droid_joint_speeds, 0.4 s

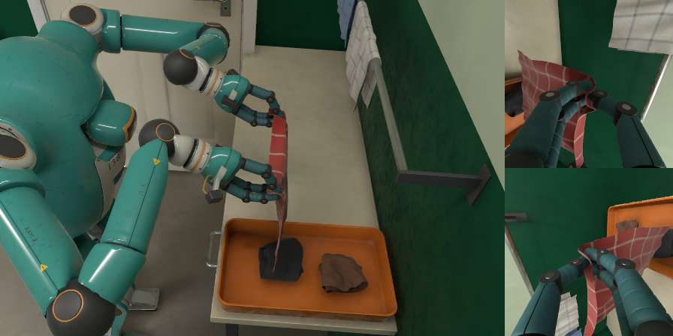R joints 67 64 -39 135 36 -92 -108, 518 -196 1129, 88 0 -48, -48 0 -88, 0, tips 0 -5 146, 12 2 146, -12 1 147. L joints 84 32 -52 119 24 -109 -102, 521 15 1140, 89 -1 -46, 46 1 89, 0, tips 0 4 146, 12 -4 146, -12 -2 147. Torso joints 482. Base. Camera 481 -742 1760, -1 69 -72, 100 5 4

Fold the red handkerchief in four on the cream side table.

[0.00, 0.00, 0.00, 0.00, 0.00, 0.00, 0.00, 1.00, 0.000, 0.000, 0.000, 0.000, 0.000, 0.000, 0.000, 0.000, 0.000, 0.00, 0.00, 0.00, 0.00, 0.00, 0.00, 0.00, 1.00, 0.000, 0.000, 0.000, 0.000, 0.000, 0.000, 0.000, 0.000, 0.000, 0.000, 0.000, 0.000, 0.000]
